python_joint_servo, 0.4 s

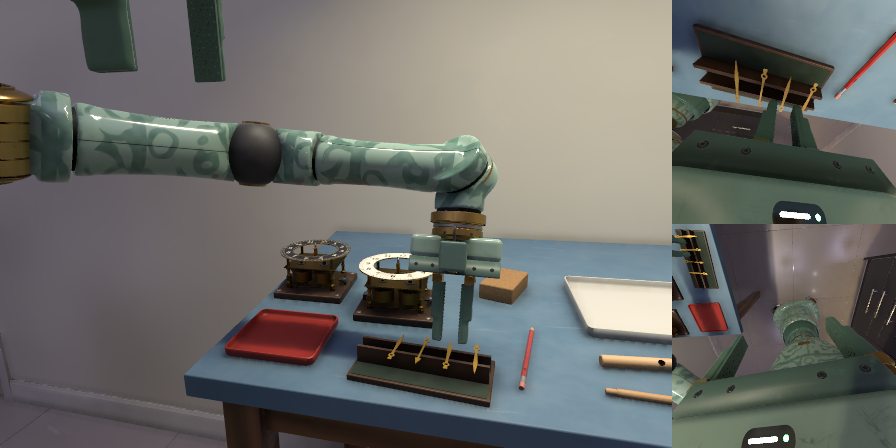R joints 141 3 -92 80 -91 120 -143, 410 42 383, 0 0 -100, 0 -100 0, 110. L joints 89 40 -80 53 135 -105 121, 610 319 66, -8 -33 -94, 97 -22 -1, 20. Torso joints 258. Camera 539 -232 352, -12 96 -25, 99 12 -4
right.servo_j([2.463, 0.058, -1.606, 1.392, -1.597, 2.093, -2.489])
right.gripper.move(0.110)
left.servo_j([1.550, 0.703, -1.398, 0.927, 2.348, -1.832, 2.116])
left.gripper.move(0.020)
torso.move(0.258)

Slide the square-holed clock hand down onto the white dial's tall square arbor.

left.servo_j([1.542, 0.703, -1.396, 0.924, 2.339, -1.822, 2.106])
